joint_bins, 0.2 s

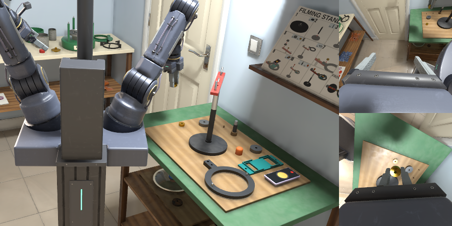R joints 29 17 10 107 -38 51 -46, 402 -404 1012, 2 -14 -99, 76 -64 11, 29. L joints 7 -14 -8 121 32 54 77, 371 204 1193, 46 -61 -64, -87 -44 -20, 110. Torso joints 585. Base. Camera -1337 -54 1717, 88 -17 -44, -14 -98 10

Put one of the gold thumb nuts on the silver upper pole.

141 107 133 121 144 139 74 0 128 128 128 128 128 128 128 255 128 128 128 128
